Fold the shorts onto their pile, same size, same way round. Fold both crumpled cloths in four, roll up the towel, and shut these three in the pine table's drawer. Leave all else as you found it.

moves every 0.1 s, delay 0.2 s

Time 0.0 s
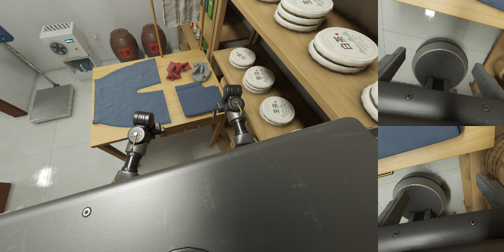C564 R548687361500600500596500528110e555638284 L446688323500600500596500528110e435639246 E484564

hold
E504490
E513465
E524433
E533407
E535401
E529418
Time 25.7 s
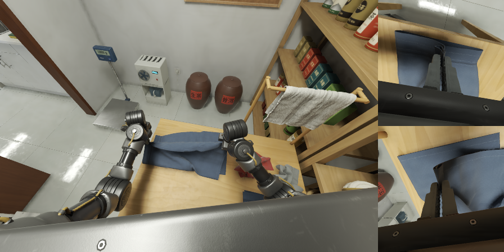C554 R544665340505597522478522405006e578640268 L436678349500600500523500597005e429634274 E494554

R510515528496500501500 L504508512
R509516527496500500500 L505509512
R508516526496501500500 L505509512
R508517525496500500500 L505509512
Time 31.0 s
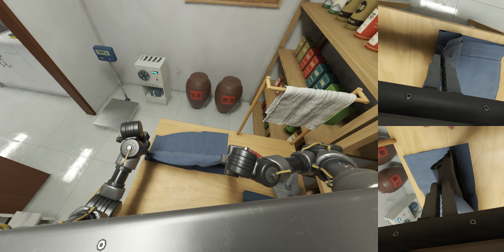C554 R540649311511590542480543412005e609612296 L437674330500600500523500597005e421640259 E494554

hold
hold
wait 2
R500498500 L500498500
R500492500e501493500 L500493500e501494500
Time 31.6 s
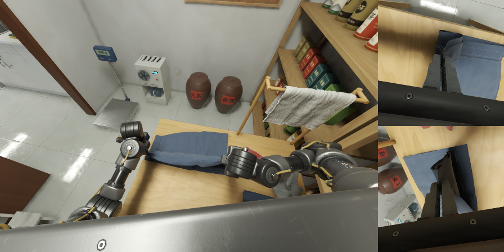C555 R540650310511591541480542412005e609611297 L437674330500600500523500597005e421640258 E494554

R500484500e501485500 L500485500e501486500
R500480500e501479500 L499480500e501480500
R500483499e501481500 L500483499e500482500
R500491499 L500491500
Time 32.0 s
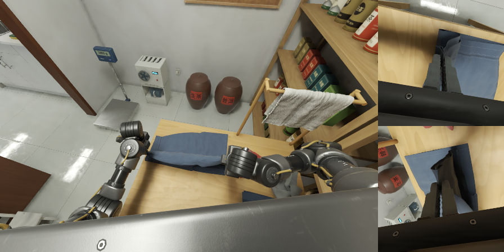C555 R540649310511591541480542412005e608612297 L436674330500600500523500597005e421641258 E494554

hold
hold
L500499500
hold
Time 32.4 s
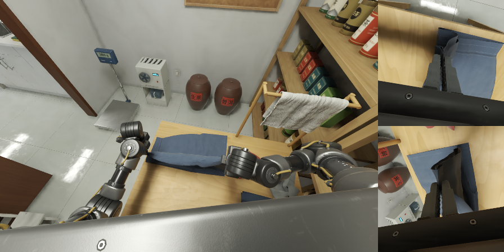C555 R540649310511591541480542412005e608611297 L436674330500600500523500597005e421640258 E494554

hold
hold
hold
hold
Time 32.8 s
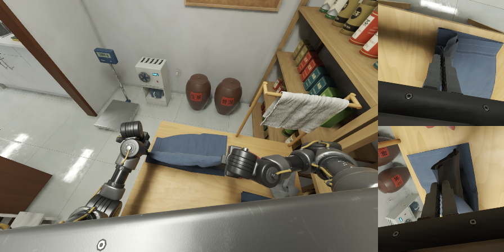C554 R540649310511591541480542412005e608611297 L437674330500600500523500597005e421640258 E494554

hold
L500500500
R501501503500500501500 L500501501
R502503507499500501500 L500502503
R504506513498500501500 L501504506
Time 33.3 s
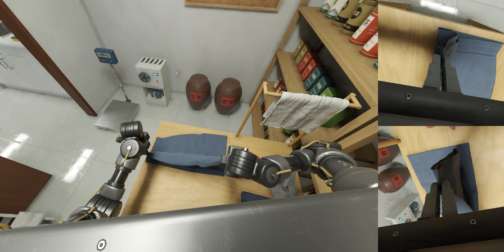C555 R540649310511591541480542412005e608611297 L436674330500600500523500597005e421640258 E494554

R504509518496500501500 L502506508
R505513524495500502500 L503508511
R505515527494500502500 L503510513
R506517529494500502500 L503511514
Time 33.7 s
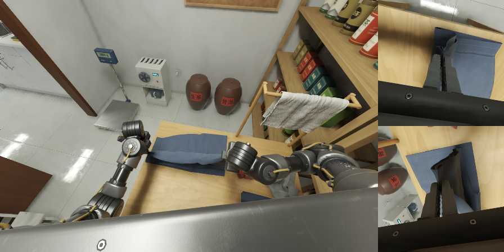C555 R541652315509592537479538410005e609612296 L437676332500600500523500597005e422640260 E494554

R506518529494500502500 L503511514
R507519529495500501500 L502510514
R506519529495500501500e479522486 L503509514
R506520529495500501500e474527480 L503509514
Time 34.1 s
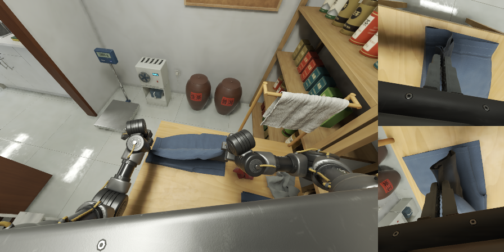C555 R543659326506596529478530407005e606617292 L438680337500600500523500597005e426639263 E494554

R506521528494500501500e468530477 L503509514
R506522527494500501500e463529478 L503509514
R506522527494500501500e459526482 L503509514
R506523526495500501500e458521487 L502509514
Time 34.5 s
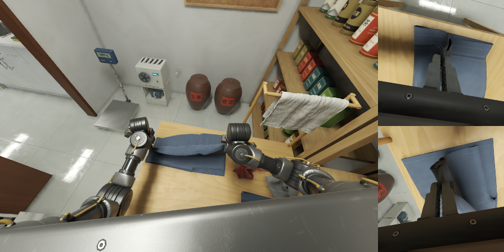C555 R546666337504598522477522405005e597627285 L439684343500600500523500597005e429637267 E494554

R506523525495500501500e457516492 L503510513
R506524524495500501500e456511498 L503511513
R505525523495500501500 L503512513
R504525523496500500500 L503513512
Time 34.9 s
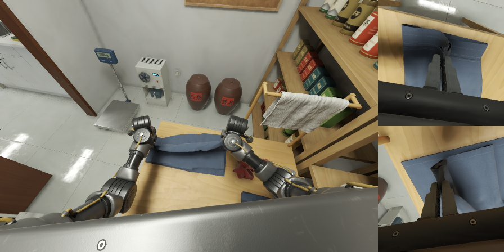C555 R548675347502599514477514404005e581635280 L441688348500600500523500597005e433635272 E494554

R504526522496500500500 L503514512
R505527522496500500500 L502514513
R505528521497500500500 L503516512
R504529520497500500500 L503517512
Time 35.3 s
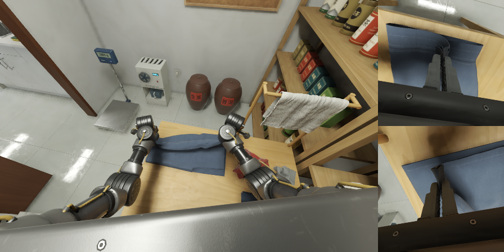C555 R550685355501600507477508403005e564637282 L441693353500600500523500597005e437633276 E494554

R504529519497500500500 L503517511
R503526516497500501500 L502515510
R502522513 L501513508
R501517509499500500500 L501510506
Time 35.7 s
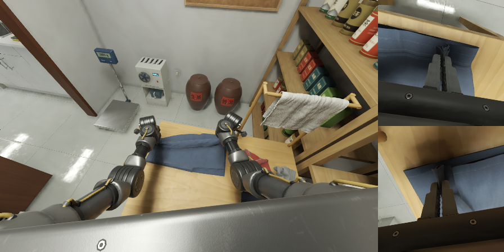C555 R552696362500600502477502403005e550633288 L443699357500600500523500597005e440629282 E494554

R501511507 L502507503
R501506503499500500500
hold
hold
